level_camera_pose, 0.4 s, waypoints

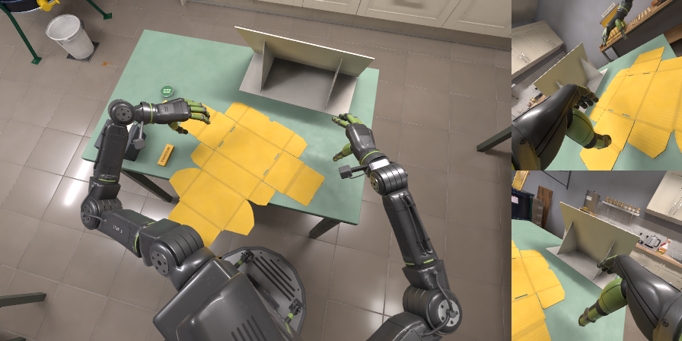R 211 764 370, -33 86 38, 1 -40 92, 96, tips 15 -12 123, 21 106 124, 4 106 125, -13 107 122, -28 104 102. L -229 794 441, 36 93 10, -89 37 -25, 72, tips 15 -3 124, 21 -90 125, 4 -91 126, -13 -91 122, -27 -92 108. Base. Camera 909, -4 94 34, 100 4 0
R553691343467586538501460592096t500500500i500500500m500500500r500500500l500500500 L443698360536593510411537475072t500500500i500500500m500500500r500500500l500500500 B500500500

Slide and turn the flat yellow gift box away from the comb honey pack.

R530687352489593536474463589096 L443698360536593510411537475073m500499500l500501501
